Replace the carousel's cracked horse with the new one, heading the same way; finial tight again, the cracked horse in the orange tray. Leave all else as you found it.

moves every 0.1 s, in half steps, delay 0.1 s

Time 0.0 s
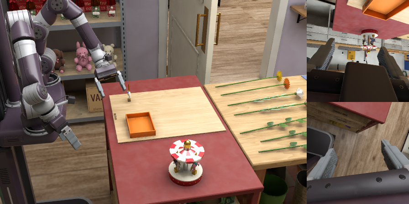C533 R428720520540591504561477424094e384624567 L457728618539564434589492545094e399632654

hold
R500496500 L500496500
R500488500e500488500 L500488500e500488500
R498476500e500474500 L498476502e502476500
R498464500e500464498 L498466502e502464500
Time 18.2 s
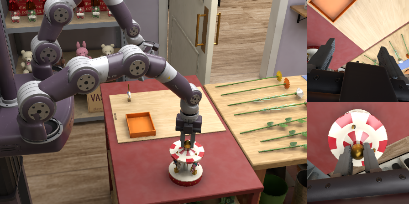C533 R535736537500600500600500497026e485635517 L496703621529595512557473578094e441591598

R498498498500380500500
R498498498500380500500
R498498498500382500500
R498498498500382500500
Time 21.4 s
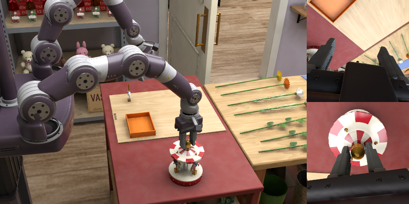C533 R535736537500600500406500465034e485636517 L496703621529595512557473578094e441591598

R498498498500618500500e506498502 Le500502500
R498498498500620500500
R498498500500620500500
R498498500500618500500
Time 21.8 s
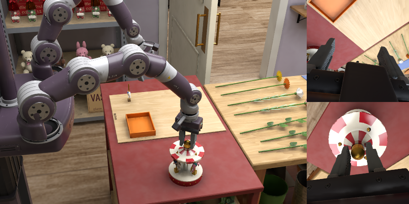C533 R535736537500600500414500551034e485635517 L496703621529595512557473578094e441591598

R496498498500618500500
R498498498502616500500
R498498498502618500500
R498498498500620500500
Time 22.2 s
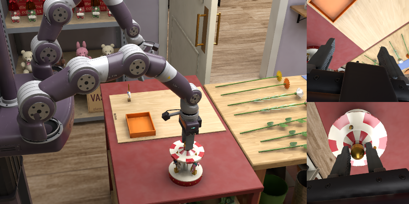C533 R535736537500600500486500599034e485635517 L496703621529595512557473578094e441591598

R498498498500620500500
R498498498502618500500
R498498498502618500500
R498498498500618500500
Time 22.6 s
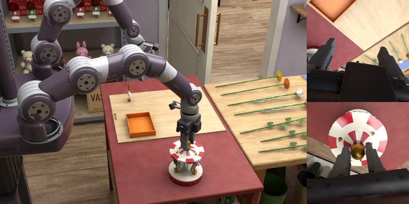C533 R535736537500600500569500572034e485635517 L496703621529595512557473578094e441591598

R498498498500618500500
R498498500500620498500
R498498500500620498500
R496498498502618500500
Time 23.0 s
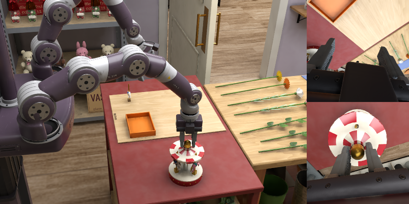C533 R535736537500600499600500491034e485635517 L496703621529595512557473578094e441591598

R496498498502618500500
R498498498500610500500
R498498498500568500500
R498498498500524500500
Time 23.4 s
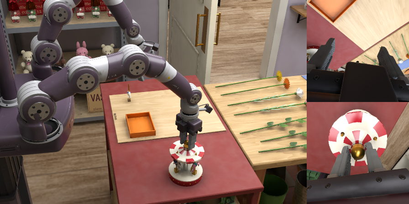C533 R535736537500600500561500421034e485635517 L496703621529595512557473578094e441591598

hold
hold
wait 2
R496498498
hold
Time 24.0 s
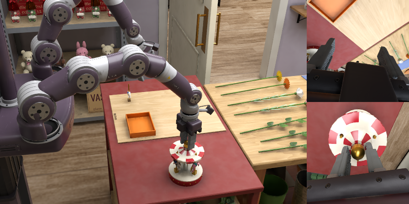C533 R535736537500600500557500418034e485635517 L496703621529595512557473578094e441591598

hold
hold
R498498498500500500466
hold
hold
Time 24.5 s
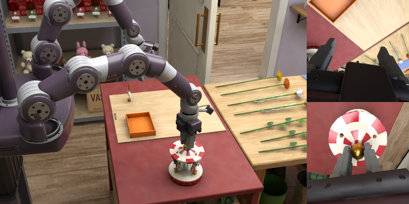C533 R535736537500600500557500418025e485635517 L496703621529595512557473578094e441591598

hold
R498498498500474500500
R498498498500426500500
R498498500500392500500
